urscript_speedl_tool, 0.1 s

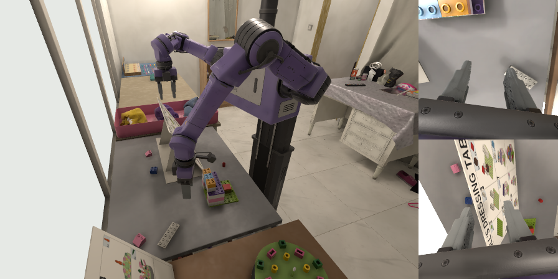R -192 324 909, 0 100 0, 95 0 30, 47. L -77 545 537, 0 100 0, -2 0 -100, 51. Base. Camera 667, 0 53 85, 100 0 0

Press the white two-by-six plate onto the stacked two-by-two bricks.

speedl(in_tool([0.000, 0.000, 0.000, 0.00, 0.00, 0.00]), a=5) # right
rq_move(126) # right
speedl(in_tool([-0.104, 0.096, 0.053, 0.00, 0.03, -1.44]), a=5) # left
rq_move(116) # left
set_base([0.000, 0.000, 0.00])
